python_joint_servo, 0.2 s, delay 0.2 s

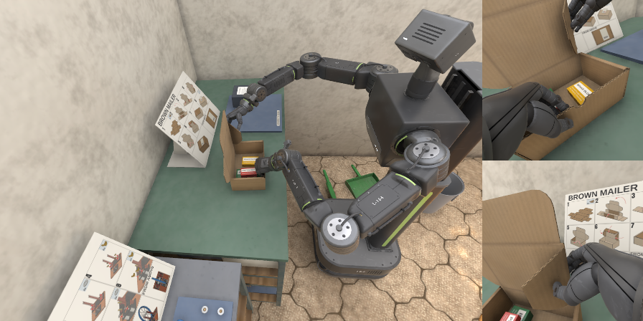R joints 85 41 -90 82 96 -26 52, 659 -77 159, 1 77 -63, 100 0 2, 22, tips 13 31 101, 17 63 105, 4 67 104, -10 70 102, -23 71 92. L joints 68 40 -79 112 44 -59 80, 526 32 58, -3 -40 -91, -100 9 -1, 0, tips 15 -34 104, 22 -45 105, 4 -43 104, -11 -42 102, -23 -40 92. Torso joints 662. Base. Camera 486 679 844, 14 -65 -75, -99 -9 -10
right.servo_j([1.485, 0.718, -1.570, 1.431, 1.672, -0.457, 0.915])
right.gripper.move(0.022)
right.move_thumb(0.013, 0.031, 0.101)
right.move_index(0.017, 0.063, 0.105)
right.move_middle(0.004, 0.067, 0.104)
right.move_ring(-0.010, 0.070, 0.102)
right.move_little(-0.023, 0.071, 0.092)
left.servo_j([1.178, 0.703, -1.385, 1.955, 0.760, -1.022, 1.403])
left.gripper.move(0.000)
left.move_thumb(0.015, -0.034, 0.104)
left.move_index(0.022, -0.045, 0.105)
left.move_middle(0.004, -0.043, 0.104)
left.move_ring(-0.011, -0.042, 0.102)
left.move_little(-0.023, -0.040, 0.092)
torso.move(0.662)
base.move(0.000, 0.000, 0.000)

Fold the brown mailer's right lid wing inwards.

right.servo_j([1.477, 0.701, -1.559, 1.418, 1.703, -0.465, 0.900])
right.gripper.move(0.006)
right.move_thumb(0.014, 0.037, 0.099)
right.move_index(0.018, 0.057, 0.104)
right.move_middle(0.004, 0.061, 0.103)
right.move_ring(-0.010, 0.066, 0.102)
right.move_little(-0.024, 0.068, 0.092)
left.servo_j([1.173, 0.701, -1.388, 1.952, 0.758, -1.016, 1.402])
left.move_thumb(0.012, -0.055, 0.094)
left.move_index(0.016, -0.030, 0.098)
left.move_middle(0.003, -0.039, 0.102)
left.move_ring(-0.010, -0.040, 0.101)
left.move_little(-0.023, -0.040, 0.091)
